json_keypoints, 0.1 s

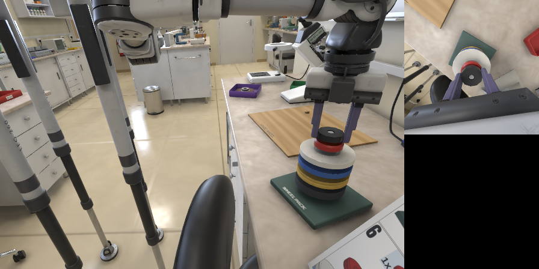R 524 -497 926, 0 0 -100, 64 -77 0, 43. Base. Camera 176 -765 1140, 26 84 -47, 94 -34 -8
{"arm": {"points": [523.8, -496.8, 1046.4, 503.7, -472.9, 926.4, 543.9, -521.4, 926.5]}, "base": [0.0, 0.0, 0.000]}

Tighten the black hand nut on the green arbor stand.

{"arm": {"points": [525.7, -495.8, 1045.4, 513.4, -472.5, 925.4, 537.8, -519.9, 925.5]}}
